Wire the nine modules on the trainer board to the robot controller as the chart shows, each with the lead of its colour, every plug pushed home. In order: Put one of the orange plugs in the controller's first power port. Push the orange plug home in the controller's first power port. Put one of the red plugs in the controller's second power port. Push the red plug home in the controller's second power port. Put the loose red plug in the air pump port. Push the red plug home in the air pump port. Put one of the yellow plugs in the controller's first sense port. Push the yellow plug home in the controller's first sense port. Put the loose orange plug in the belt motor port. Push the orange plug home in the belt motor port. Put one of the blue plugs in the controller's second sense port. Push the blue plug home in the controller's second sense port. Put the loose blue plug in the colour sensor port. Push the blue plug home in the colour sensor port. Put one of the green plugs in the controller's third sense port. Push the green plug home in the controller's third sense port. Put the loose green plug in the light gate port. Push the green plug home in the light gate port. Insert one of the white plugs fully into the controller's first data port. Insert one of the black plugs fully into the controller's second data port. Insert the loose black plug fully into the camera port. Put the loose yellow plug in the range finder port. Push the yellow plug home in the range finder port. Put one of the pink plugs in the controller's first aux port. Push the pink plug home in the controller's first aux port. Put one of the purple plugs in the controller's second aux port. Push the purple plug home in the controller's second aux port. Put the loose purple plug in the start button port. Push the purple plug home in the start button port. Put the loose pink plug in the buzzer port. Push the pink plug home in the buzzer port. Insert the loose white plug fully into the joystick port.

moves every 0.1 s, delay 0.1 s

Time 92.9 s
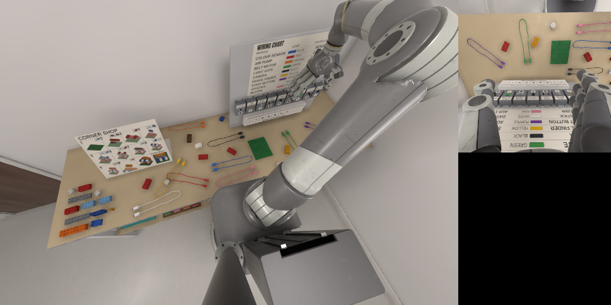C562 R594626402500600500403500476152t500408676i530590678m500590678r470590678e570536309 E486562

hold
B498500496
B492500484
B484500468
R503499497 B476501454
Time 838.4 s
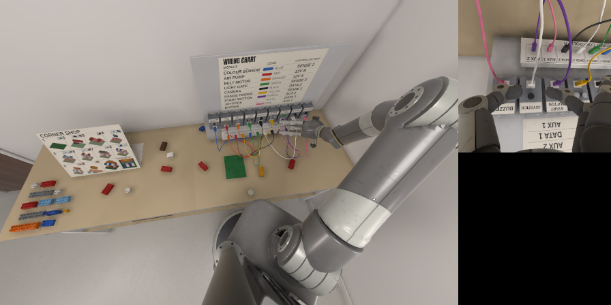C562 R601678392477561576403494476040t500467658i530624657m500530660r470624657e591552297 E533562

R511461461497501498500
R514457463496502497500
R516455466494503497500
R517458471493503497500
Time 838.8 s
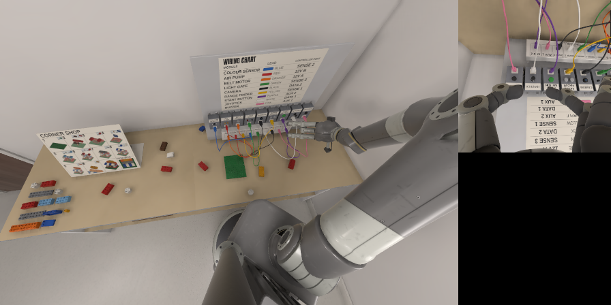C562 R606660375482565574402496479040t500467658i530624657m500530660r470624657e584537281 E533562

R515463477494503496500
R512473485496503497500
R507483491497502498500
R504492496
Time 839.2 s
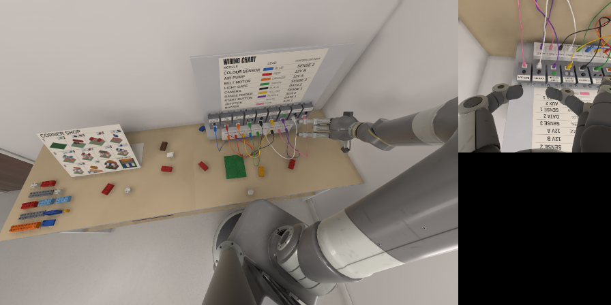C562 R612646366489571570401500484040t500467658i530624657m500530660r470624657e574527268 E533562

hold
hold
hold
hold
R494503497499497500500
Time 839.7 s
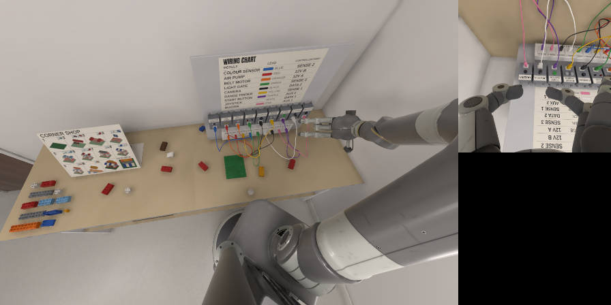C562 R612645365489572569401500484040t500467658i530624657m500530660r470624657e572526266 E533562

R487508493498492500500
R476515488496487499500
R467521484495482498500
R457526479494476498500
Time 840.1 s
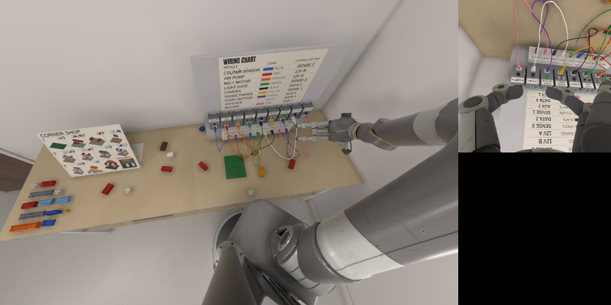C562 R607648362482574565404500473040t500467658i530624657m500530660r470624657e572526267 E533562

R452529476493473497500
R451530475492472496500
R451530476493472496500
R455527478494475496500
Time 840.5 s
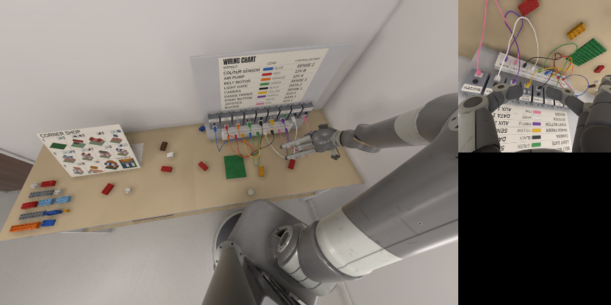C562 R586661352464581547421501438040t500467658i530624657m500530660r470624657e572528271 E533562

R463523481495479496500
R473516487497485497500
R483510492498491498500
R493504496498495499500
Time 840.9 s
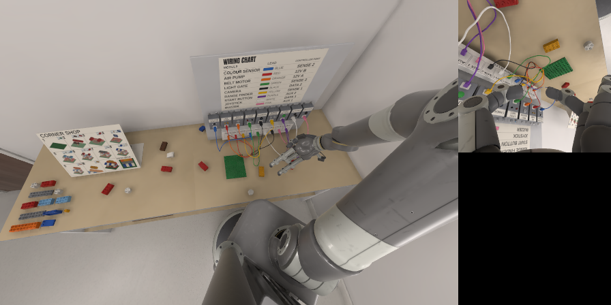C562 R569671343457586529445500417040t500467658i530624657m500530660r470624657e571530276 E533562

R498501499
R500500500500500500500
hold
hold
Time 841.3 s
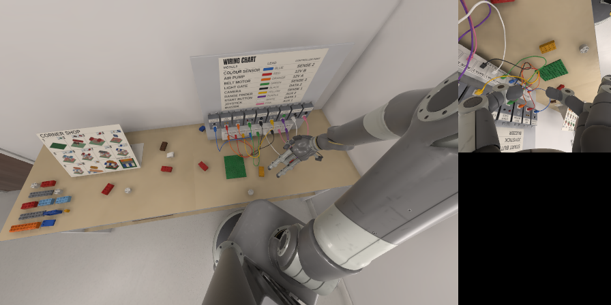C562 R567672342457587525449500414040t500467658i530624657m500530660r470624657e570530277 E533562

hold
hold
hold
hold
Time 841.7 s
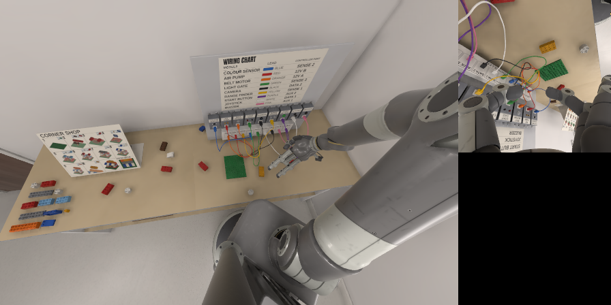C562 R567672342457587526448500414040t500467658i530624657m500530660r470624657e570530277 E533562

hold
hold
hold
hold
